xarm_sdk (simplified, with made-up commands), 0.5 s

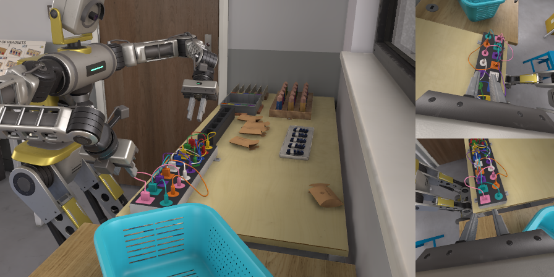R 370 -358 922, 0 67 -75, 100 0 0, 33. L 430 19 948, -1 -67 -74, -100 0 0, 22. Base. Camera 786 -1151 1320, -24 91 -34, 97 26 0
right.set_servo_cartesian([370.0, -357.8, 922.0, 179.9, -41.8, 90.0])
right.set_gripper_position(255)
left.set_servo_cartesian([429.8, 19.1, 948.2, 179.6, -42.0, -90.0])
left.set_gripper_position(168)
base.move(0.0, 0.0, 0.0)

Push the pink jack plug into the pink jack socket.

finish()
